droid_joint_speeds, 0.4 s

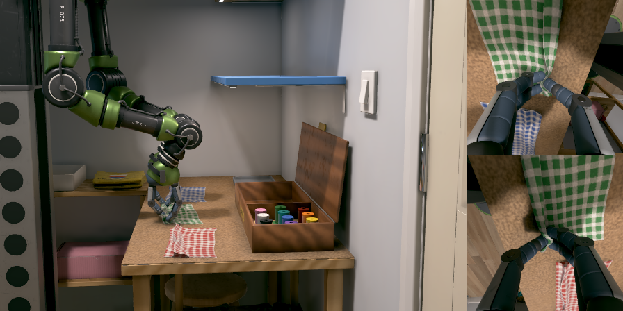R joints -9 -10 84 6 -113 9, 303 -178 22, 2 0 -100, 100 0 2, 0, tips 0 -1 145, 12 9 147, -12 10 146. L joints -37 -1 75 23 -105 37, 295 10 21, 1 0 -100, -100 0 -1, 0, tips 0 5 146, 12 -8 147, -12 -10 146. Torso joints 791. Base. Camera 364 -1769 410, 8 99 -14, 100 -8 -1

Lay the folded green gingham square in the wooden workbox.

[-0.02, -0.20, 0.43, -0.04, 0.08, 0.03, 1.00, 0.000, 0.000, 0.000, 0.000, 0.000, 0.000, 0.000, 0.000, 0.000, -0.11, -0.15, 0.42, -0.14, 0.03, 0.15, 1.00, 0.000, 0.000, 0.000, 0.000, 0.000, 0.000, 0.000, 0.000, 0.000, 0.001, 0.000, 0.000, 0.000]
